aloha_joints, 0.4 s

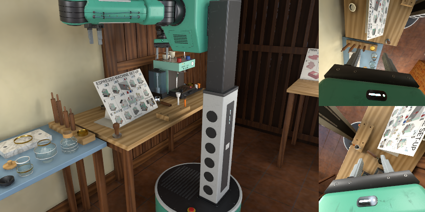R joints 96 47 -114 128 -79 56 126, 381 -117 345, -24 32 -91, 80 60 0, 52. L joints 94 74 -84 124 96 -97 -39, 454 360 489, 1 0 -100, -100 -1 -1, 64. Torso joints 815. Base. Camera -695 1197 628, 60 -71 -35, -77 -64 -2
[1.641, 1.293, -1.461, 2.162, 1.679, -1.698, -0.683, 0.59, 1.672, 0.816, -1.993, 2.228, -1.382, 0.981, 2.197, 0.48, 0.815, 0.000, 0.000, 0.000]

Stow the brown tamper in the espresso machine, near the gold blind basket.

[1.642, 1.294, -1.460, 2.162, 1.680, -1.698, -0.683, 0.59, 1.626, 0.502, -1.958, 2.155, -1.493, 0.915, 2.490, 0.48, 0.814, 0.000, 0.000, 0.001]
